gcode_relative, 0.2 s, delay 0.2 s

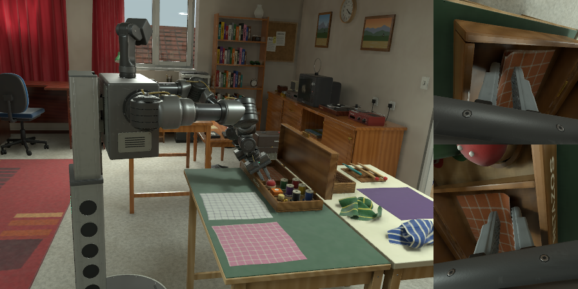R 672 -43 32, 51 -9 -85, -84 14 -52, 18. L 705 149 32, 52 -8 -85, 84 -14 53, 18. Base. Camera -172 -1456 642, 37 89 -27, 93 -37 5

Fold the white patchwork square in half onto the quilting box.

T1 G91 G1 X-5.7 Y1.1 Z8.7
T2 G91 G1 X-6.1 Y1.1 Z8.6
